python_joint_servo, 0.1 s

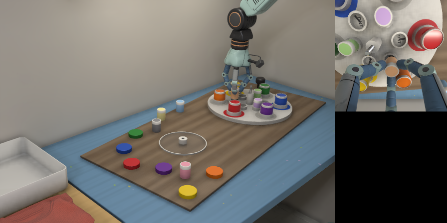R joints 6 30 97 2 43 -62, 497 -57 78, 1 1 -100, 59 81 1, 24, tips 0 -19 146, 18 10 146, -17 10 146. Torso joints 230. Base. Camera -218 1215 628, 57 -71 -41, -77 -63 1
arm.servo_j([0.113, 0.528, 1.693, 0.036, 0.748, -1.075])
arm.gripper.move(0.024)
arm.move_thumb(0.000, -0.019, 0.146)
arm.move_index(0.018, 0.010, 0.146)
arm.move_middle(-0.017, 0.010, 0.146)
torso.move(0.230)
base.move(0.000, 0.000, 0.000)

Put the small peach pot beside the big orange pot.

arm.servo_j([0.120, 0.533, 1.693, 0.038, 0.743, -1.084])
arm.gripper.move(0.009)
arm.move_thumb(0.000, -0.010, 0.142)
arm.move_index(0.006, 0.004, 0.141)
arm.move_middle(-0.006, 0.004, 0.141)
